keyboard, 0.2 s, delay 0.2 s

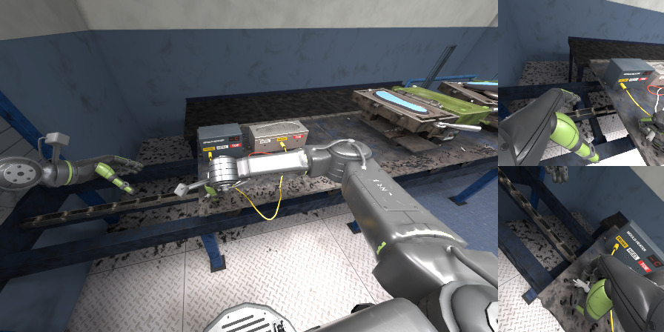R -129 469 367, -1 100 -1, -52 0 86, 1, tips 18 35 105, 19 57 108, 7 44 66, -9 40 59, -21 40 54. L -355 372 364, 66 74 13, 29 -9 -95, 96, tips 15 12 123, 21 -106 124, 4 -106 125, -13 -107 122, -28 -104 102. Base. Camera 474, 0 67 75, 100 0 0

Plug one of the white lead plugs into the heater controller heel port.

R> a3 r2 w13 e9 x1 middle 0 1 -1 ring 0 1 -1 little 0 1 -1
